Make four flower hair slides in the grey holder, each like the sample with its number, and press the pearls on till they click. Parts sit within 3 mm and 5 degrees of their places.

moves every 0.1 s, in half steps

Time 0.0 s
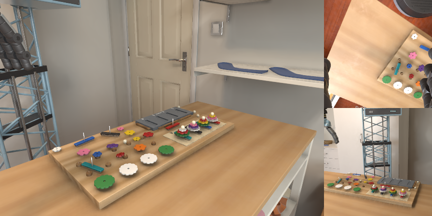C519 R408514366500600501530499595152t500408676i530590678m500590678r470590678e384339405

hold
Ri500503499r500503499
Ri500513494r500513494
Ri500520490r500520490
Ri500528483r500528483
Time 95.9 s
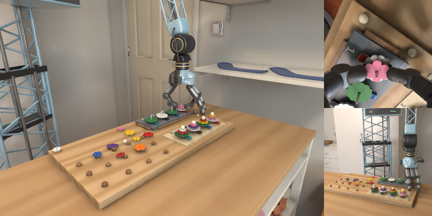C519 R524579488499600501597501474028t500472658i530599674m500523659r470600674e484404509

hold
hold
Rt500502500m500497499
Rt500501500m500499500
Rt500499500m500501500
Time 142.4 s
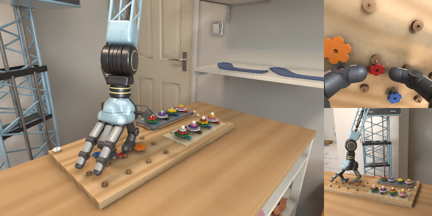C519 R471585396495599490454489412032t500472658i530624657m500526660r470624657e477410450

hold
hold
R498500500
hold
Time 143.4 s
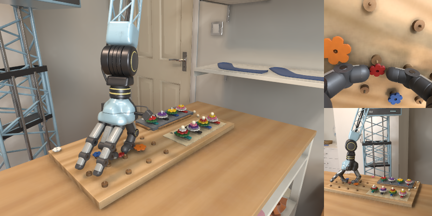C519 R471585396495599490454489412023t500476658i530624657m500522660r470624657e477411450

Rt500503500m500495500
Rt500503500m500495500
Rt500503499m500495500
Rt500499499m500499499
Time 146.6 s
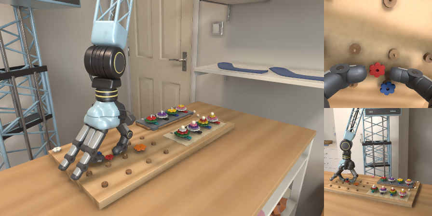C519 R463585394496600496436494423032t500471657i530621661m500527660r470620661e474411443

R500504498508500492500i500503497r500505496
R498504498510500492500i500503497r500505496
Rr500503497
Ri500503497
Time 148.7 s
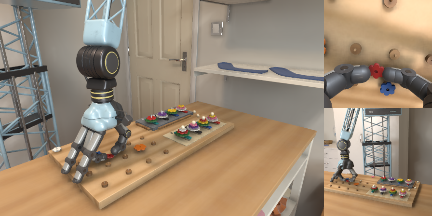C519 R463585393501600501436501423017t500476657i530615665m500517659r470615666e470408436

R502466504500498500500t500503499r500496503
R509462518500494500500t500504499i500496503m500496499r500493504
R523466537500488500500e516470543
R534472557500482502500i500499501r500497502e522470557
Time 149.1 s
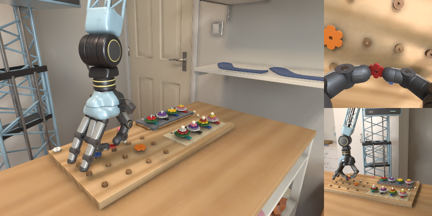C519 R466577397501600501440501420016t500477658i530609669m500516659r470606671e471401440

R543476572500476502500i500501499r500496502e520470557
R549480580500474500500e520472561
R553484586500472500500
R555484590500470500500r500497501
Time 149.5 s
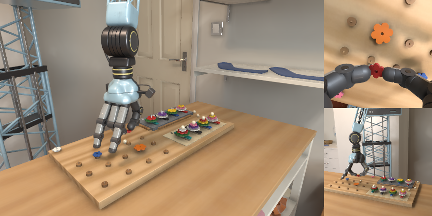C519 R476573414501600501456501410016t500477658i530606671m500516659r470602673e475395453

R557486592500470500500
R557488590502470500500e519488579
R557492590502470500500e519492587
R557494592500470500500e517494589
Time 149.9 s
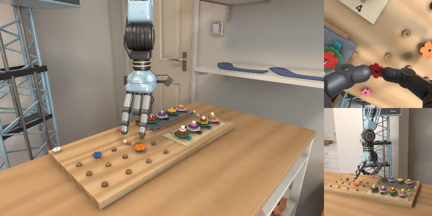C519 R488570434501600501478501403016t500477658i530606672m500516659r470600673e479392470

R557494592500470500500e513494585
R557494592500470500500e511500588
R555496592500470500500e509506592
R555500592500470498500e505506588
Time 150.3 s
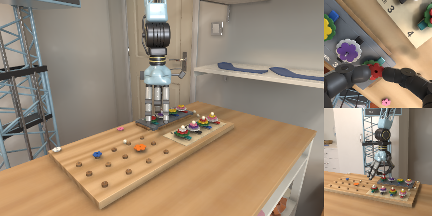C519 R500569454500600501500501400016t500477658i530606672m500516659r470600673e482392490

R557502590500470498500t500504498m500497500e503512584
R551504580500474500500e501516576
R543506570500478500500e500516560
R530510551500482498500e498512542
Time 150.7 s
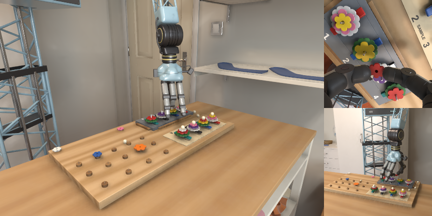C519 R511570472500600501520501402016t500477658i530606672m500517660r470600673e482395507

R521512533500490498500e501516522
R509510516500496500500
hold
R500500500
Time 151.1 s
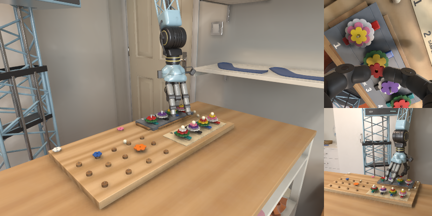C519 R514572477500600501525500403016t500477658i530606672m500517660r470600673e482397511

hold
R500500500
R500502500506498502500
R496506500518498509500
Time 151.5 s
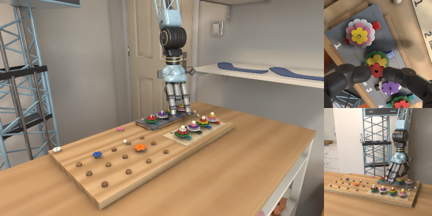C519 R514572477500600502526502403016t500477658i530606672m500517660r470600673e482397510

R494512496518498511500
R496518496510500506500
R498518502
R500514502
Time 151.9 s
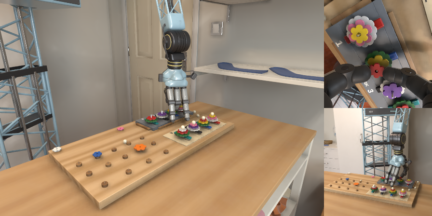C519 R513575477495599511526512404016t500477658i530606672m500517660r470600673e484402505

R500510498
hold
hold
hold
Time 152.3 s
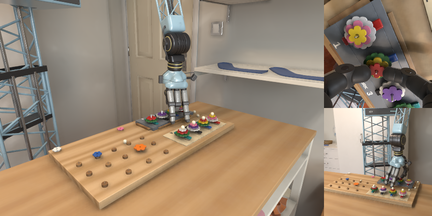C519 R513577477495599511526512404016t500477658i530606672m500517660r470600673e484403505

Rt500502499i500503498m500498499
Rt500501500i500501500m500499500
Rt500499500m500501500
hold
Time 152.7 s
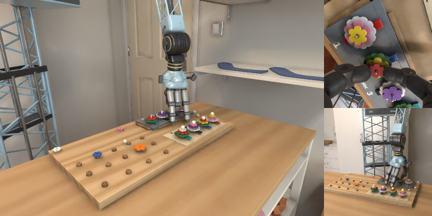C519 R513577477495599511526511404017t500477658i530606672m500518660r470600673e484403505

Rt500498500i500499500m500502500
Ri500499501m500502500r500502499
Rt500495500i500501500m500506500r500504498
Rt500495500i500511492m500507500r500513492
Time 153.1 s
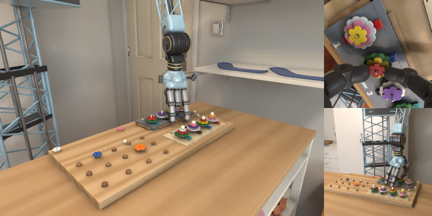C519 R513577477495599511526511404022t500475658i530606671m500521660r470602673e484403505

Rt500497500i500513490r500517489
Ri500511492r500517489
Ri500509493r500512491
Ri500505496
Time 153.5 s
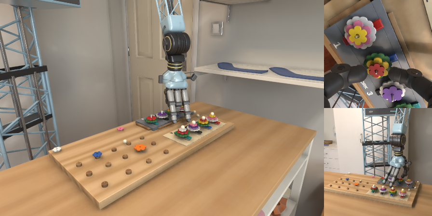C519 R513577477495599511526511404031t500472658i530616665m500526661r470621660e484403505

R500494500i500505496r500503497
R500486500i500505496r500502498
R492478496500496500500i500505496
R480472489500492500500i500505495
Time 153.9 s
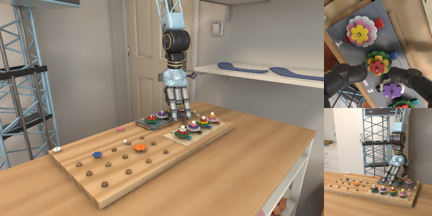C519 R513574477495599510527511404031t500472658i530620661m500526661r470624657e483400505

R467472479498488500500i500504496
R449480468498482500500i500504496e495468470
R435488460498476498500i500503497e494466446
R424494451496472498500e491464418
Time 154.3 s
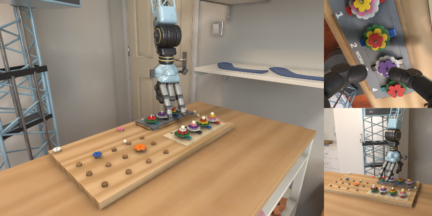C519 R503570470495600508540509409031t500472658i530620661m500526661r470624657e482392497

R424498451496472498500e489472408
R430502455498474498500i500503497e488480405
R437504460498476498500i500503497e484486401
R441508464498480498500i500503497
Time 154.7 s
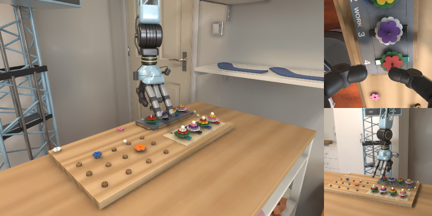C519 R487570460496600505557506418031t500472658i530618663m500526661r470624657e479387475

R445510466498482500500i500503497
R449508468498482500500
R449510470498482498500
R447512466498480496500e455514378
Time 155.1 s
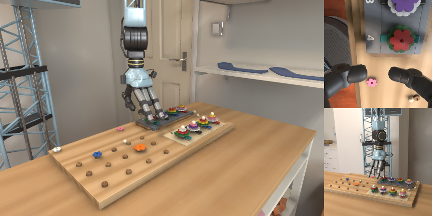C519 R476572454497600502568503427031t500472658i530616665m500526661r470624657e472387449

R443516462500480496500i500506495e460518402
R447520468500480498500e463524417
R451522472500482498500e463528423
R467522479500488498500i500505496e474526445
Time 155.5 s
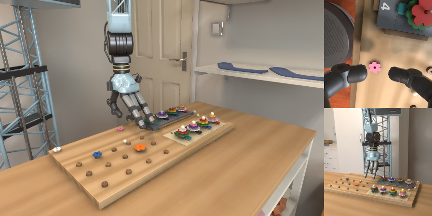C519 R465576446499600501579501438031t500472658i530618663m500526661r470624657e463392431

R478520487500494498500i500505496
R492512496i500505496
Ri500504496
hold
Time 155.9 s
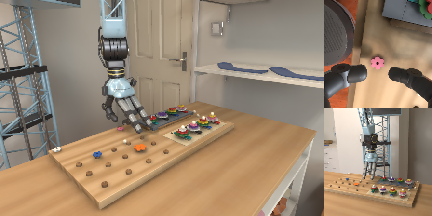C519 R462579444500600501580501441031t500472658i530623659m500526661r470624657e461395425

R498500500i500503497
Ri500505496
R500508500
R502518500i500502498
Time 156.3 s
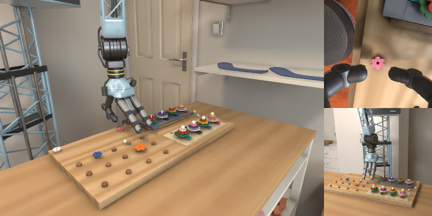C519 R462579444500600501580501440031t500472658i530625657m500526661r470624657e461396425

R502526500
R502526500
R500522500
R500516500
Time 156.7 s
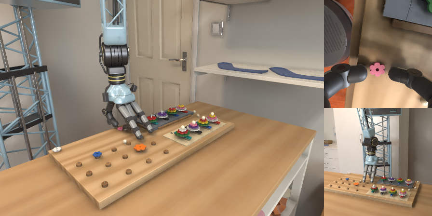C519 R462585444500600501580501440031t500472658i530625657m500526661r470624657e462401425

R500508500
hold
hold
hold
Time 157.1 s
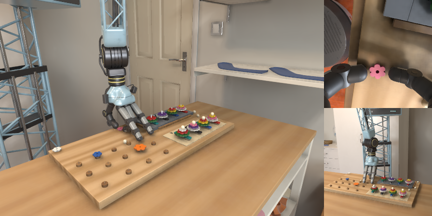C519 R462586444500600501580501440031t500472658i530625657m500526660r470624657e462403424

Rt500501500m500499500
Rt500505500m500495500
hold
Rt500504500m500495500
Rt500503500m500495500
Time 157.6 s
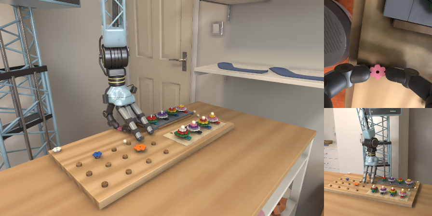C519 R462586444500600501580501440021t500476658i530625657m500521660r470624657e462403424

Rt500503500m500495500
Rt500499499m500499499
Rt500500498i500497502m500497498r500498502
Rt500501498i500493506m500496497r500494505
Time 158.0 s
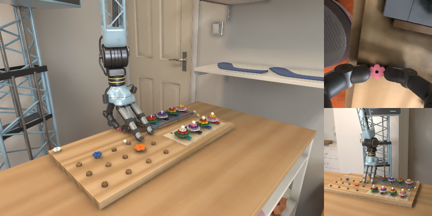C519 R462586444500600501580501440019t500476658i530623658m500519660r470623658e462403424

R500494500i500493506r500493506
R500486500t500503499i500492506m500496499r500492506
R506476502500498500500i500492506r500492506
R512466504500496500500t500503499i500492506r500492506
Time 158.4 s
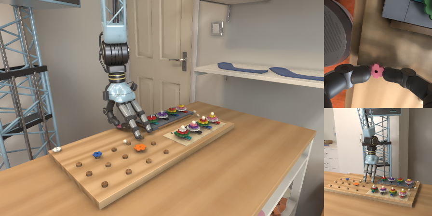C519 R463582445500600501581501441017t500477657i530613666m500517659r470614665e462400425

R524462513500494500500t500504499i500492505r500492505
R535460521498490500500i500492505m500497499r500492505
R553462530498486502500i500494504m500496499r500492505
R567466535500484502500i500494503r500493504
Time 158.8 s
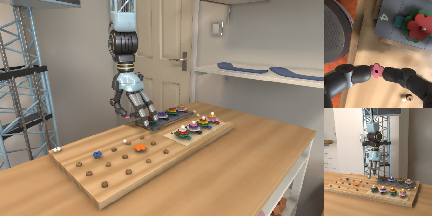C519 R472574450500600501586500448016t500477658i530605672m500517659r470604672e467390438

R578472543500480500500
R584476545500478500500
R588482545500478500500
R588488547498478500500
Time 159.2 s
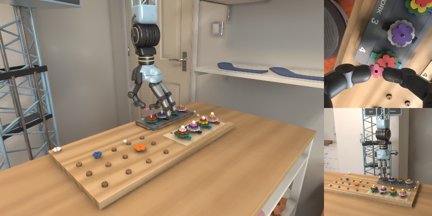C519 R491569459500600501593501462016t500477658i530601673m500517659r470601673e476385462

R577498541498480500500
R563506532500482500500
R541512520500488498500
R524516511500494498500
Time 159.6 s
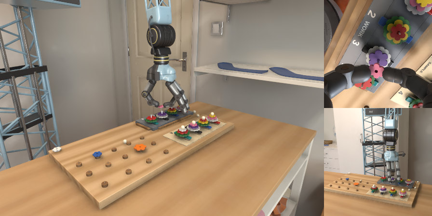C519 R502571466500600501596501473016t500477658i530601673m500517659r470601673e480388479

R510512504
R504504502
hold
hold
